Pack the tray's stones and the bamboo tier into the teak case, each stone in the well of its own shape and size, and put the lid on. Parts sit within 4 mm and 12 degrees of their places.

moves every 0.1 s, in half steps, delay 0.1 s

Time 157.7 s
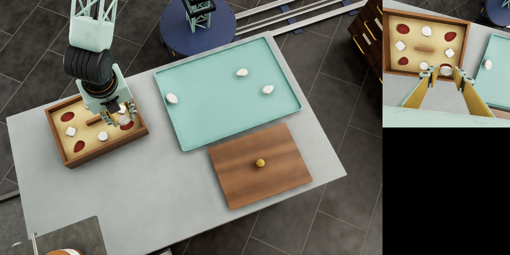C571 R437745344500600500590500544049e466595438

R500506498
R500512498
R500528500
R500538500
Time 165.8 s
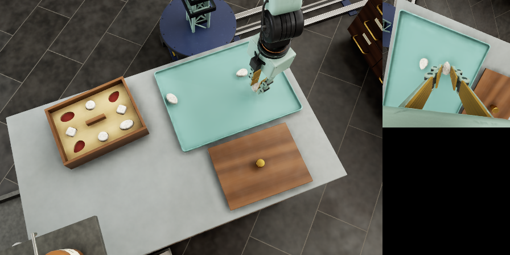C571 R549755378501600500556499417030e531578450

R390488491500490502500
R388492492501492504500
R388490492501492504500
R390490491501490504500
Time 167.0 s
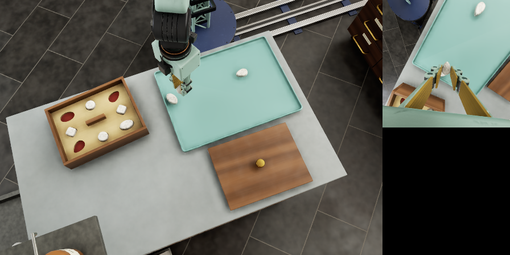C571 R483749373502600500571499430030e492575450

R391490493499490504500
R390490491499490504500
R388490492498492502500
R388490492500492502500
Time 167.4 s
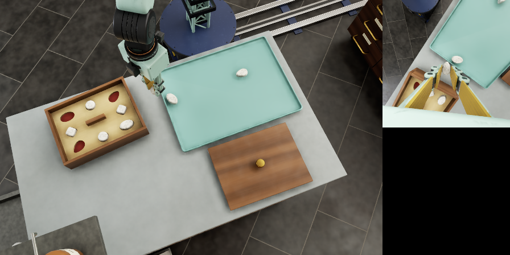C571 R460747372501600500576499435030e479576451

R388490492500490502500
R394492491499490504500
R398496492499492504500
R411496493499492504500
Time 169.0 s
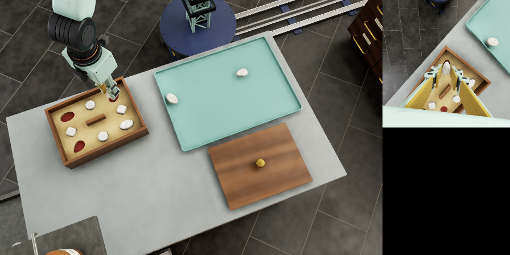C571 R424750369500600501583500444030e457585449

R500532500
R500520502
R502516500
R500510500
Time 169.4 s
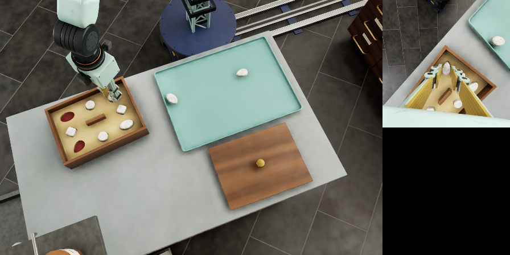C571 R424755369500600500583500444030e456588447

hold
hold
hold
R500500500500502500515
R500500500500502500507
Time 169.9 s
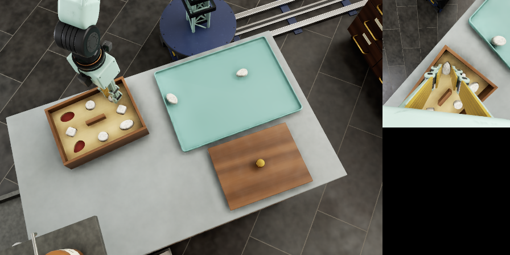C571 R424756369500600500583500444030e456588447

hold
hold
R500498500
R500494500
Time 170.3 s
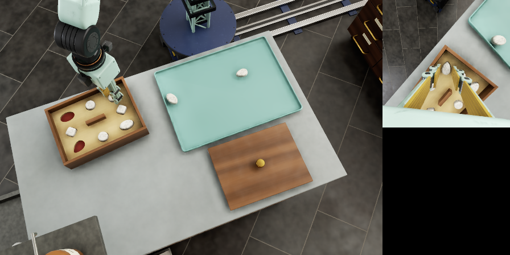C571 R424756369500600500583500444037e456588447

R502482500
R506466501
R517454503500502500500
R532450508500504500500
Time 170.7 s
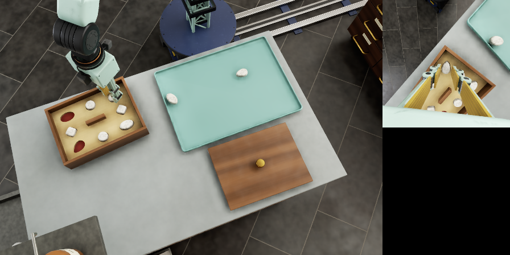C571 R424751369500600499583500444037e458584450

R556462513502508500514
R577478519502512500500
R594496522502514500500
R603506524502514498500
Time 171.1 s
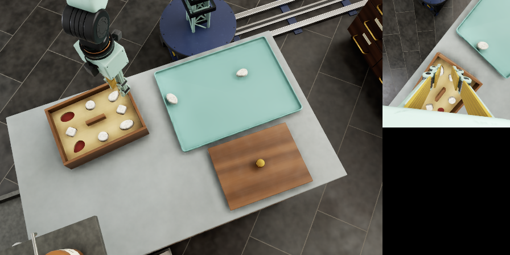C571 R437745372499600499579500438046e467577453

R607508527502514498500
R607510526502516498500
R609508527502516498500
R607510526502516498500
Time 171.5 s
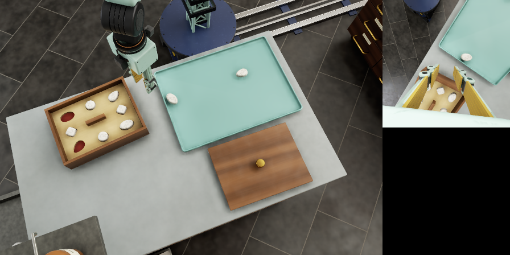C571 R459746377499600499571500430051e480572454

R607510526502516498500
R607508526502516498500
R607510526501514496500
R607510527501514496500
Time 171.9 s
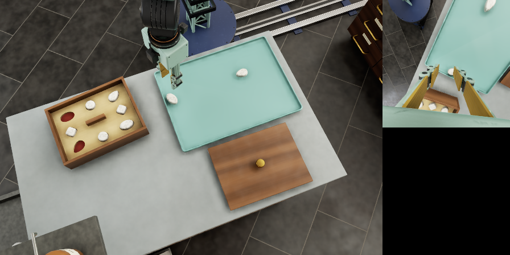C571 R479748382498600499563500423051e490570455

R607510526501516496500
R609508525502516498500
R607510526502516498500
R609510525501516496500
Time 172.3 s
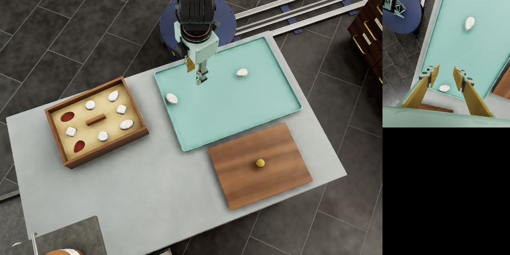C571 R501750388498600499554500416051e503568456

R607510526501514496500
R607508526501514496500
R605510524501516496500
R598514523501516496500
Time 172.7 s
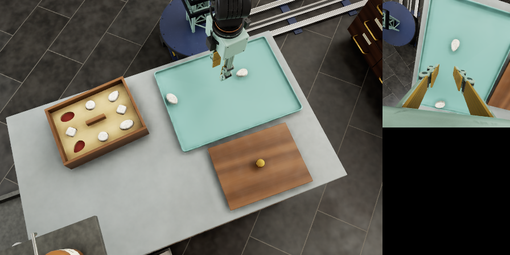C571 R527752394499600500543500410051e521568457

R582516520501512496500
R560518515501510496500
R536516509501506496500
R519512504501504496500
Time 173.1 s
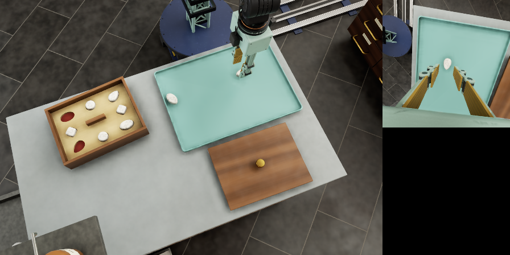C571 R541755397499600500535500406051e529569457

R506506501
R502502500500500498500
hold
hold
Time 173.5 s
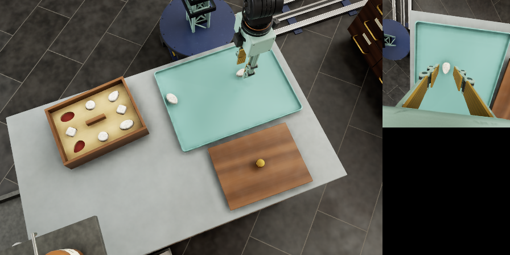C571 R544757398500600500534500406051e530570456

hold
R500504500
R500510500
R500520500
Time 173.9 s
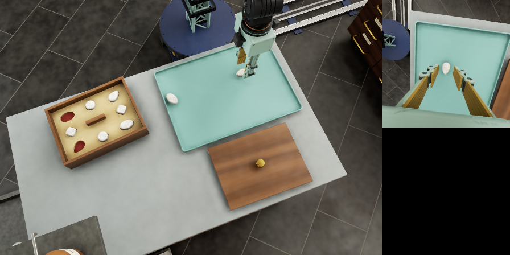C571 R544757398500600500534500406051e530571456

R500528500
R500528500
R500522500
R500514500
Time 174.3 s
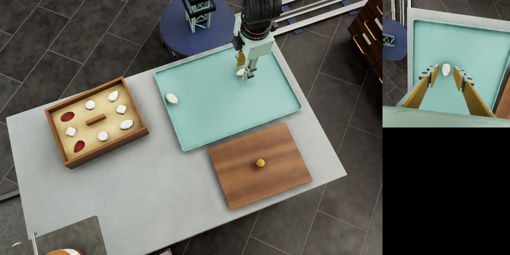C571 R544762398500600500534500406051e531574452

hold
R500502500
R500500500500500500475
hold
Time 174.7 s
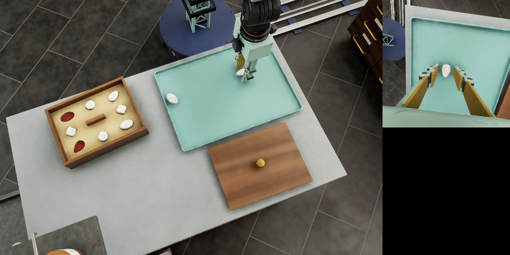C571 R544764398500600500534500406051e531575452

hold
hold
hold
hold
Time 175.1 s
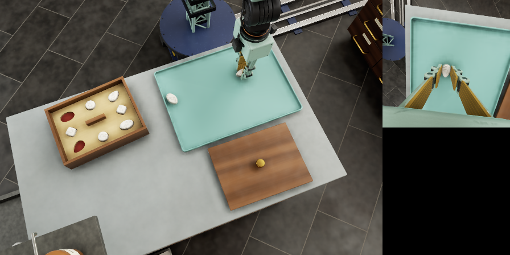C571 R544764398500600500534500406030e531575452

hold
R500494500500500500495
R500486500
R498468500
R493452497
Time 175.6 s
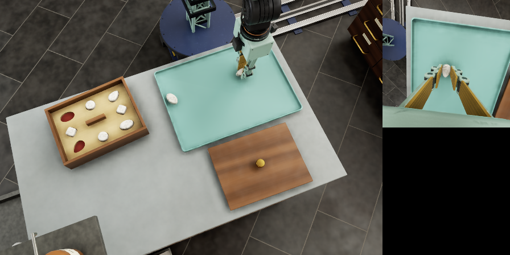C571 R544761398500600500534500406029e530573454

R482438491500498500500
R468436482500496500500
R445452472502494500500
R425470462502492500500
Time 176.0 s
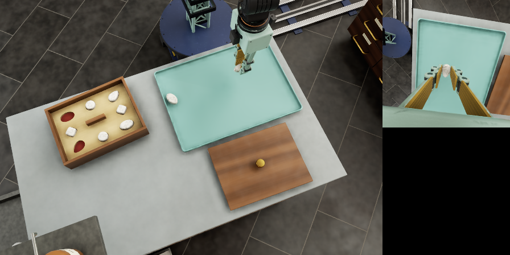C571 R537748394500600499536499407029e524566460

R409488453502490502500
R400494451500488502500
R398498447498488502500
R398498447498488502500
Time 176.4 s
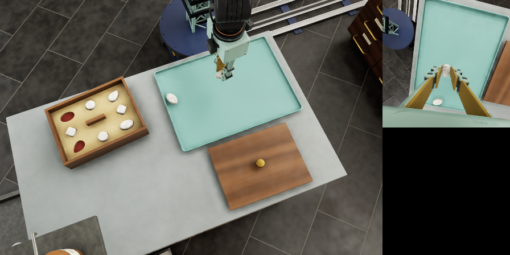C571 R517746384502600501544500410029e511569456

R398498447496488503500
R398500447497486505500
R398498447497486505500
R398498447499488504500
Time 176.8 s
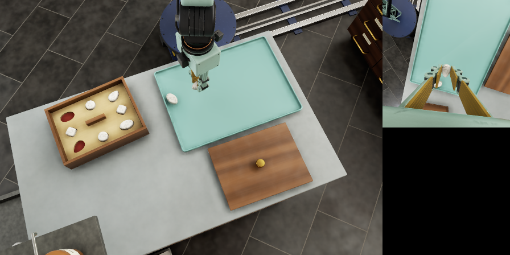C571 R499746375502600501552500414029e502572452

R396498447498488502500
R395500445496488503500
R397498445496488503500
R398498447496488503500
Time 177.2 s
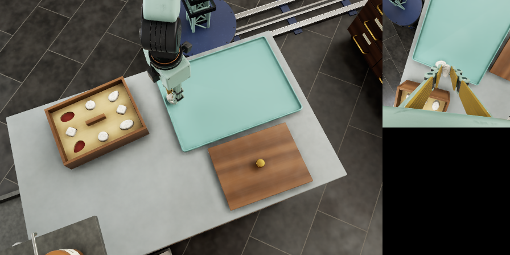C571 R475745362502600501560500420029e486579446

R398500447496488503500
R398500449496488503500
R398498447497488505500
R398498447497486505500
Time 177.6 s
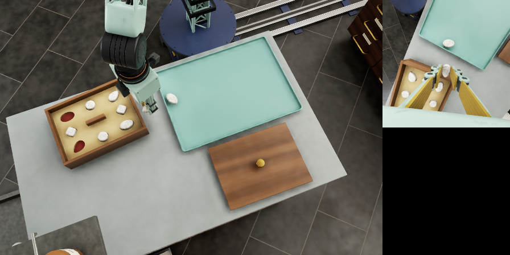C571 R456745353502600501566500425029e477585442

R397498445496486503500
R397500445496488503500
R398500447496488503500
R400500447496488503500
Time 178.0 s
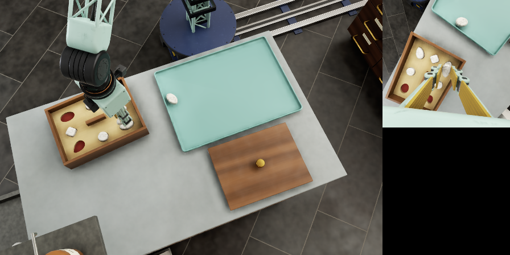C571 R435744342502600501573500432029e465596437

R397500445496488503500
R397500445496488503500
R402502448497488505500
R409502453497488505500
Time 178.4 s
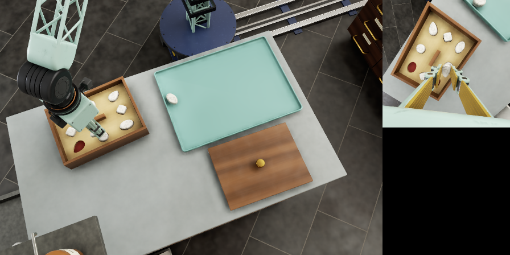C571 R411744330502600502580500439029e450615430

R425506460496490503500
R445508468496492503500
R467508480
R485504489
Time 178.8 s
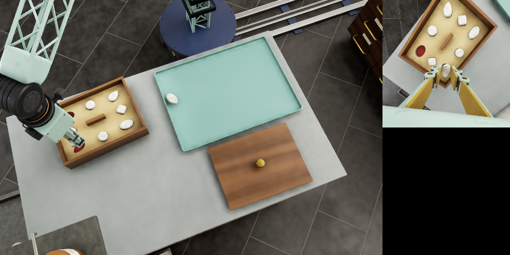C571 R399745324501600501583500444029e444626427

R497502496
hold
hold
R500498500
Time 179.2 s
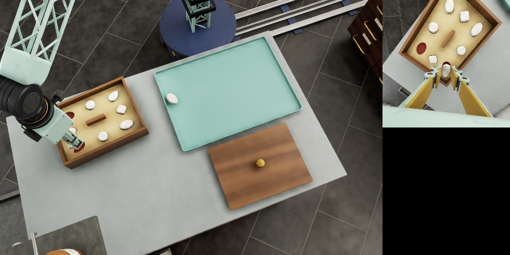C571 R398745323500600500583500444029e444627427

R500500500
R500506500
R500514500
R500526500
R500538500500498500500
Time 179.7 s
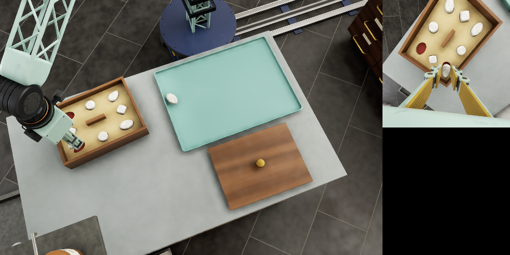C571 R398747323500600500583500444029e444629426

R500540500
R500532500498500500500
R500520500
R500514500
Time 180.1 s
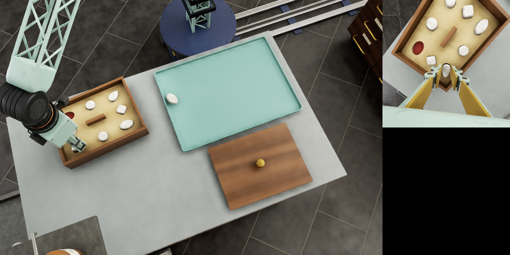C571 R398754323500600500583500445029e443631425

R500508500
R500504500
hold
hold
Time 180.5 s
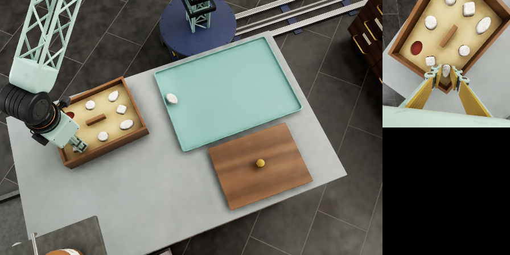C571 R398756323500600500583500445029e443632425

R500500502500500500515
R500498500500500500507
hold
R502500500
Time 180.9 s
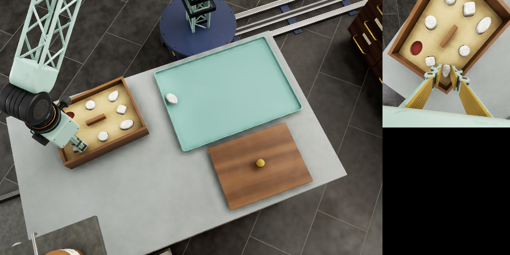C571 R398756323500600500583500445033e443631425

R502500500
R500494500
R502482502
R507470505
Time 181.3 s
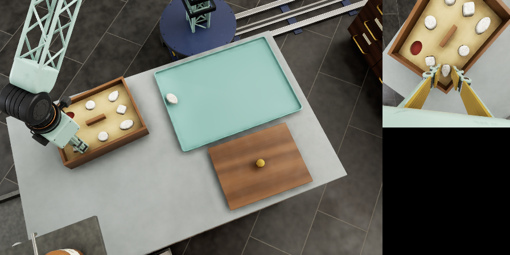C571 R398755323500600500583500445037e443631426

R521462512
R538460525502502500500
R556468536502504500529
R575478546
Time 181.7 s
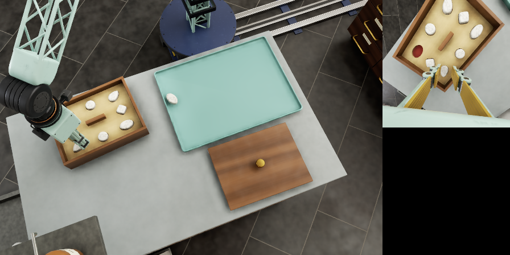C571 R404748327500600500583500444037e448618429

R586490554502504500500
R593496557502504500500
R593498557502504500500
R595498557504504497500
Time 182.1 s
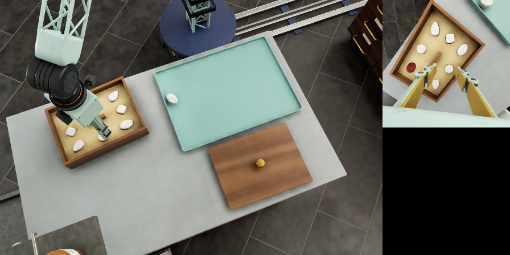C571 R419746336499600499581500442066e456605434

R593498557504504497500
R593500557504504497500
R593498557504504497500
R593498557504504497500
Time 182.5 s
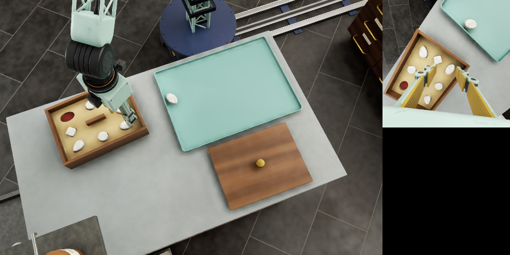C571 R441746350499600498579500439066e470588442

R593500557504506497500
R595500557
R591502555504504497500
R589504556504504497500
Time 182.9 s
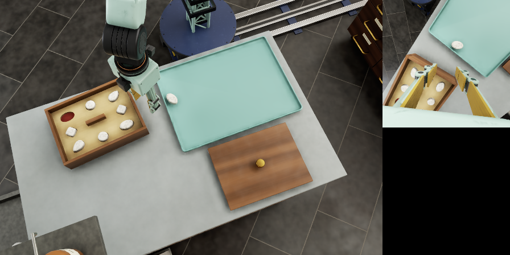C571 R458746360499600498577500436066e478581446

R579514549504504497500
R565526540504504497500
R546538525504504497500
R525542515
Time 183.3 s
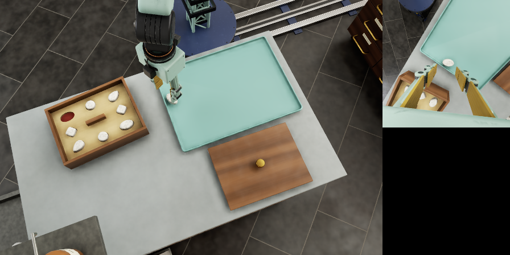C571 R476750371499600499575500434066e488576449

R512536508504502497500
R504524501
R500510498
R500502500500500498500
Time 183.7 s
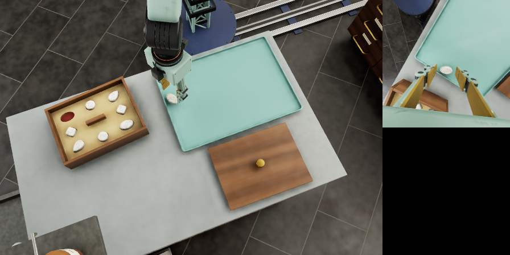C571 R479756373499600500574501433066e489579446

hold
R500500500
hold
R500502498
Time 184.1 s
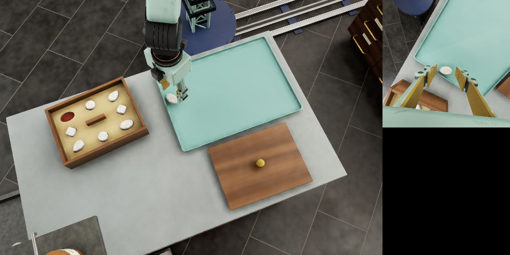C571 R479756373500600500574500433066e488579446

R500506500
R500516500
R500526500500502500500
R500530500
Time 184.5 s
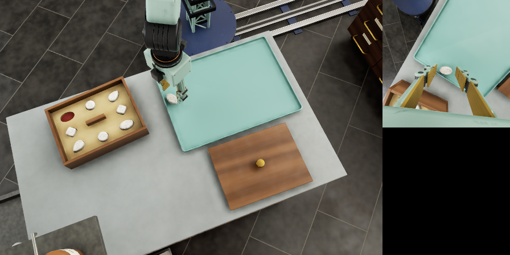C571 R478758373500600500574500433066e488580445

R500526500
R500516500
R500508500
R500504500
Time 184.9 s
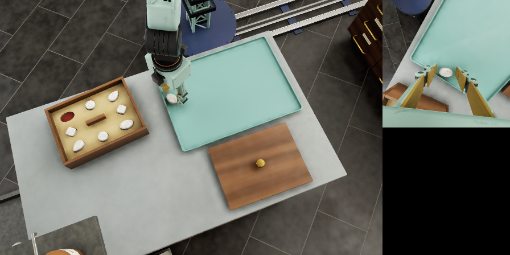C571 R478763373500600500573500432066e488584442

hold
hold
R500500500500500500479
hold
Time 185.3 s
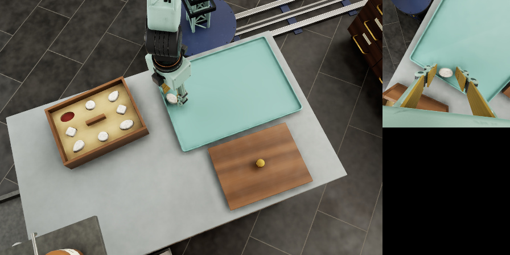C571 R478764373500600500573500432066e488584442

hold
hold
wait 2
R500498500500500500495
R500492500
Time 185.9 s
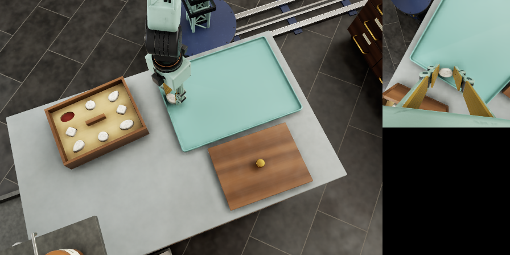C571 R478764373500600500573500432049e488584442

R500478500
R500458500
R494438499500498500500
R485426497500494500500
